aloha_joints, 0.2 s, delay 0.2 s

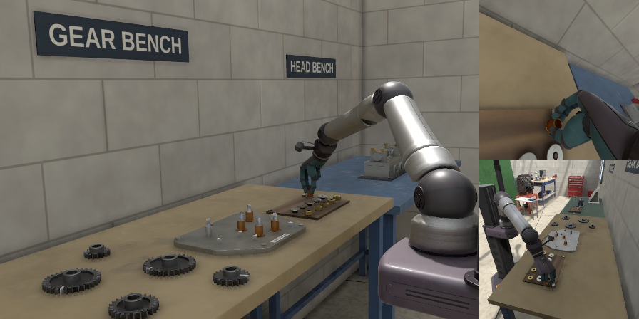R joints 49 57 18 54 -13 35 -5, 635 -451 887, 0 0 -100, 86 -50 0, 14, tips 15 30 124, 24 58 125, 6 60 125, -10 40 63, -21 39 58. Torso joints 597. Base. Camera -200 1017 1241, 61 -78 -14, -79 -61 -3
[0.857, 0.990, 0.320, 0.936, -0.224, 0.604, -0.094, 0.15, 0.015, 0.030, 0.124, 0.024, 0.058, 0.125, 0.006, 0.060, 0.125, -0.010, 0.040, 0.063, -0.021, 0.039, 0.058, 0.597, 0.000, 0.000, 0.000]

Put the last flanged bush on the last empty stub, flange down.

[0.827, 0.900, 0.302, 1.019, -0.228, 0.606, -0.037, 0.00, 0.017, 0.046, 0.120, 0.022, 0.050, 0.122, 0.005, 0.052, 0.122, -0.010, 0.040, 0.059, -0.021, 0.039, 0.055, 0.597, 0.000, 0.000, 0.000]
